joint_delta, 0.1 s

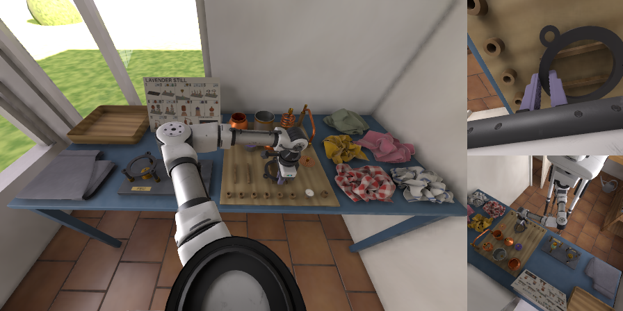R joints -33 94 96 117 -91 -83 6, 631 -185 45, -1 0 -100, 100 0 -1, 14. Torso joints 573. Base. Camera 250 2 604, 68 2 -74, 3 -100 0

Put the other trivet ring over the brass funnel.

R443521462532472478525486 B500500500
